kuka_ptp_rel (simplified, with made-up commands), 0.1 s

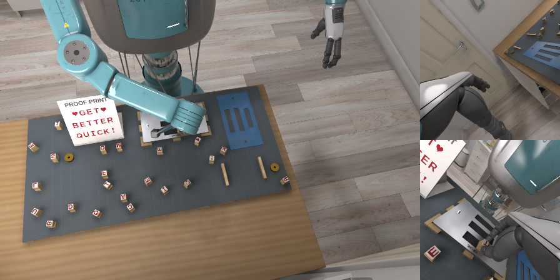R joints 76 -5 -85 52 97 -99 -120, 430 15 56, 7 0 -100, -100 4 -7, 2, tips 15 34 124, 16 59 125, 7 44 63. L joints -23 40 56 131 65 -87 -4, 311 482 170, 0 0 -100, -100 0 0, 96, tips 15 12 123, 21 -106 124, 4 -106 125. Torso joints 295. Base. Camera 868 -30 876, -41 14 -90, 22 97 5

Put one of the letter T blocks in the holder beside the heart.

R: PTP_REL {A1 -0.07, A2 -1.54, A3 -0.01, A4 -3.55, A5 0.20, A6 -0.87, A7 -1.80}
R: GRIP(0.0)
L: PTP_REL {A1 0.01, A2 0.01, A3 -0.03, A4 -0.07, A5 0.00, A6 0.03, A7 -0.03}
